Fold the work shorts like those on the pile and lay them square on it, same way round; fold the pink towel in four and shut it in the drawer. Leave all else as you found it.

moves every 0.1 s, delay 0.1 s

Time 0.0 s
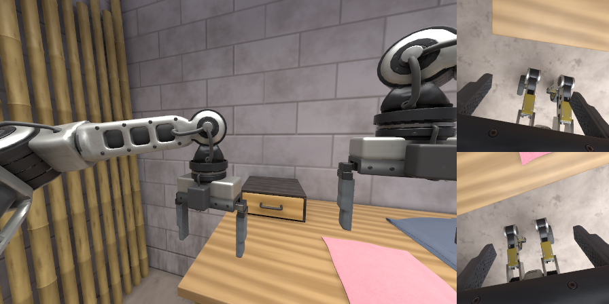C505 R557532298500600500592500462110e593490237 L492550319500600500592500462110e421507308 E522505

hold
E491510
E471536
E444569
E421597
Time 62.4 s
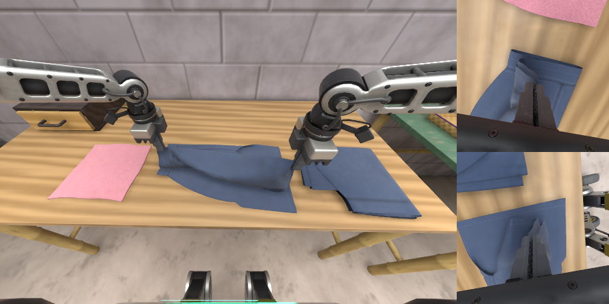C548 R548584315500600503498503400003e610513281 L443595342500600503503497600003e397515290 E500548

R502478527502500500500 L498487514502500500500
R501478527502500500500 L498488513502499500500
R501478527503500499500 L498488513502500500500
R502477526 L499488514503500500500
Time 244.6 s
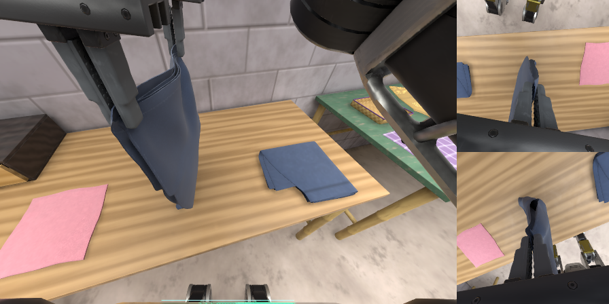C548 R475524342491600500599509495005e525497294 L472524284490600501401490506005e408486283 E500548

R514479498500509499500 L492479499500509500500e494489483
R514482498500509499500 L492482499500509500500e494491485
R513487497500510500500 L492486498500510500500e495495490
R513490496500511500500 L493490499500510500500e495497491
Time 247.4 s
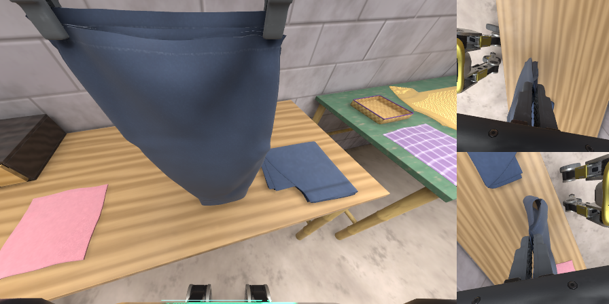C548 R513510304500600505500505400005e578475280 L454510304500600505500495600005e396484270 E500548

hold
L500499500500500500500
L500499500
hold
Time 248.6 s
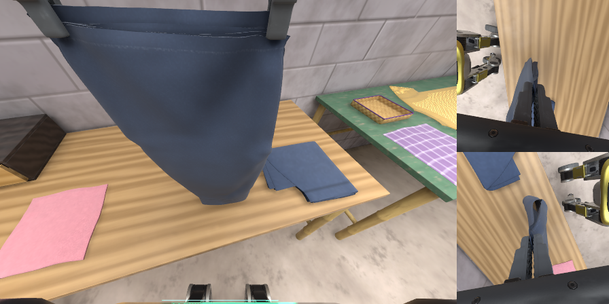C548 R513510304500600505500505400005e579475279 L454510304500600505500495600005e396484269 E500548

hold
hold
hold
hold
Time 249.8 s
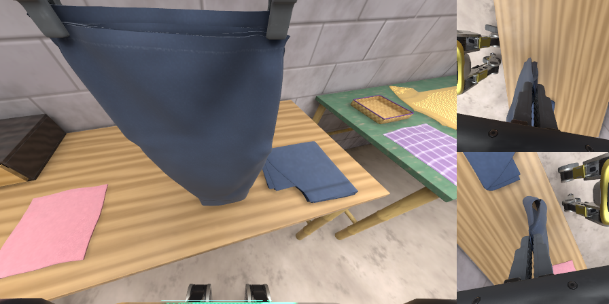C548 R513510304500600505500505400005e579475279 L454510304500600505500495600005e396484269 E500548

hold
hold
hold
hold
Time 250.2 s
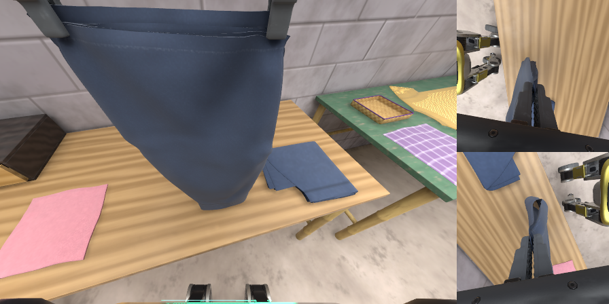C548 R513510304500600505500505400005e579475279 L454510304500600505500495600005e396484269 E500548

hold
hold
hold
hold
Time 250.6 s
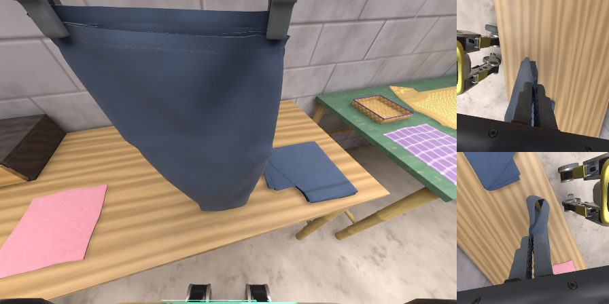C548 R513510304500600505500505400005e579475279 L454510304500600505500495600005e396484269 E500548

hold
hold
B498500504
B492500517
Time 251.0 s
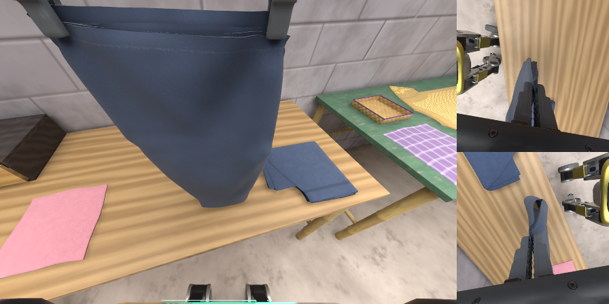C548 R513510304500600505500505400005e579475279 L454510304500600505500495600005e396484269 E500548

B484500534
B477499550
L498499497 B472498560
R499499499 B471498562
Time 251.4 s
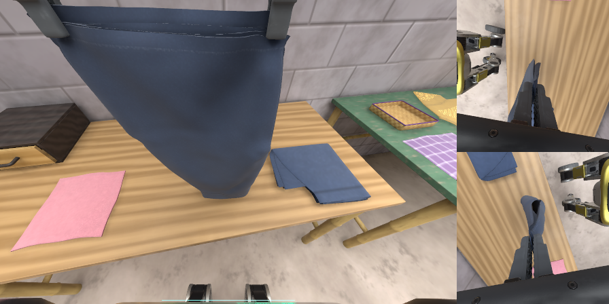C548 R513510304500600505500505400005e580475279 L454510304500600505500495600005e398484273 E500548

B475499555
B481499541
B490500523
R502500502
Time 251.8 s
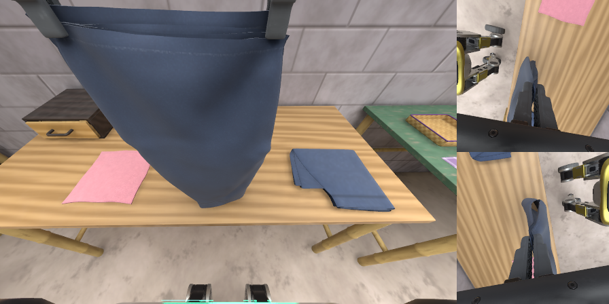C548 R513510304500600505500505400005e579475279 L454510304500600506500494600005e397484271 E500548

R502500502 L502500502
hold
R501500499
hold
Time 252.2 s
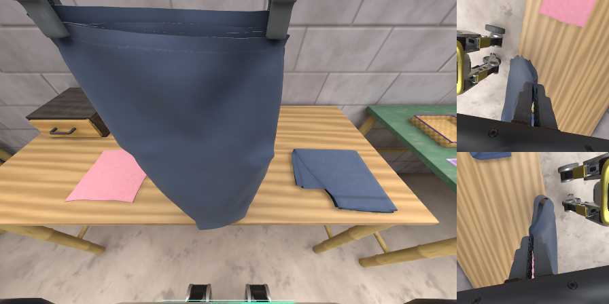C548 R513510304500600505500505400005e579475279 L454510304500600505500495600005e396484269 E500548

hold
hold
R500500500
hold
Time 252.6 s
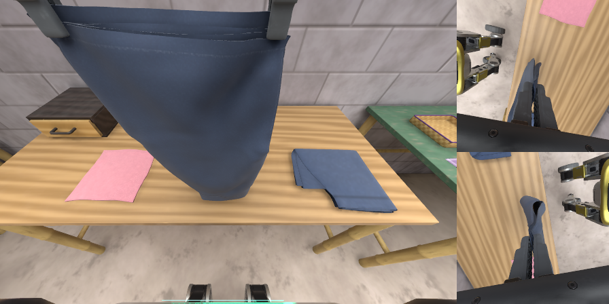C548 R513510304500600505500505400005e579475279 L454510304500600505500495600005e396484269 E500548

hold
hold
hold
hold
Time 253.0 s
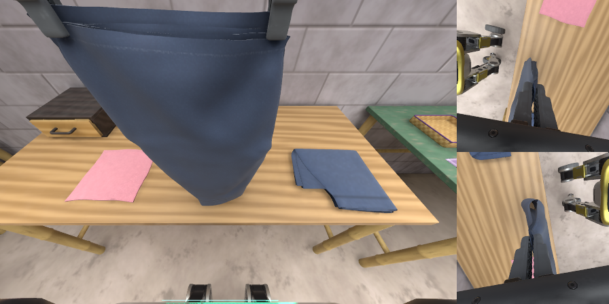C548 R513510304500600505500505400005e579475279 L454510304500600505500495600005e396484269 E500548

hold
hold
hold
hold
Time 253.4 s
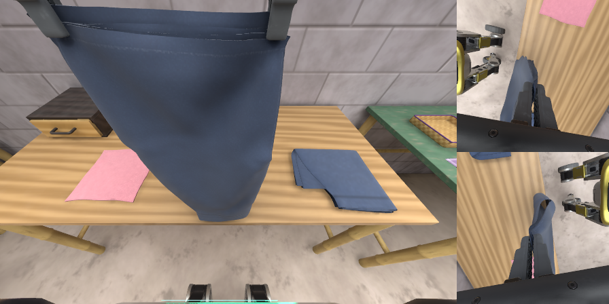C548 R513510304500600505500505400005e579475279 L454510304500600505500495600005e396484269 E500548

hold
hold
hold
hold
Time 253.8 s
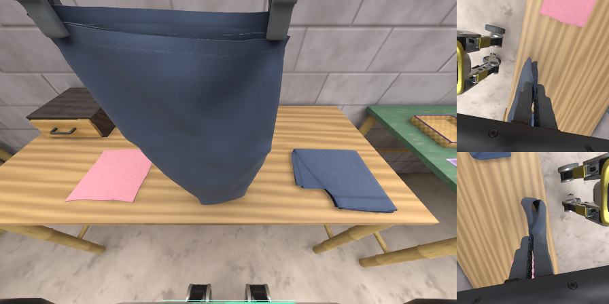C548 R513510304500600505500505400005e579475279 L454510304500600505500495600005e396484269 E500548

hold
hold
hold
hold
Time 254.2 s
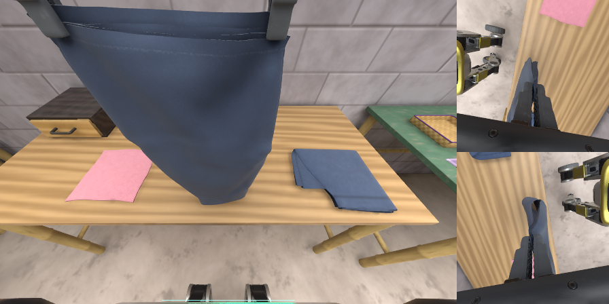C548 R513510304500600505500505400005e579475279 L454510304500600505500495600005e396484269 E500548

hold
hold
hold
hold
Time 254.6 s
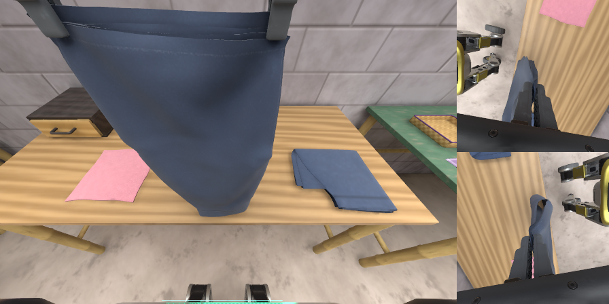C548 R513510304500600505500505400005e579475279 L454510304500600505500495600005e396484269 E500548

hold
hold
hold
hold
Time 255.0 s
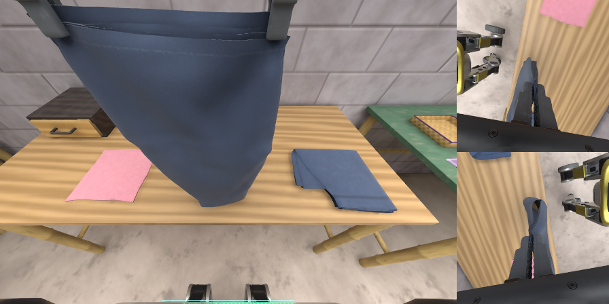C548 R513510304500600505500505400005e579475279 L454510304500600505500495600005e396484269 E500548

hold
hold
hold
hold
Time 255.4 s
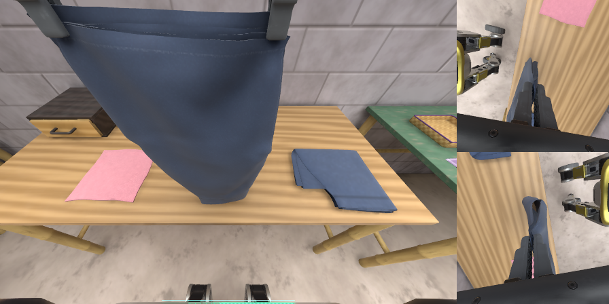C548 R513510304500600505500505400005e579475279 L454510304500600505500495600005e396484269 E500548

hold
hold
hold
hold
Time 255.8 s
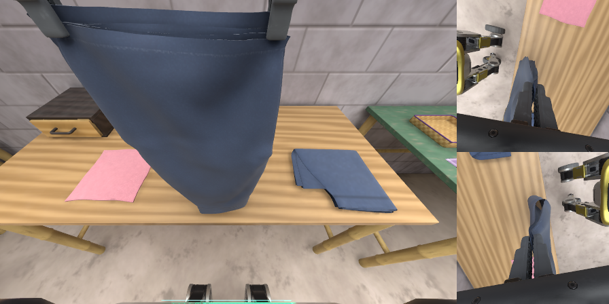C548 R513510304500600505500505400005e579475279 L454510304500600505500495600005e396484269 E500548

hold
hold
hold
hold
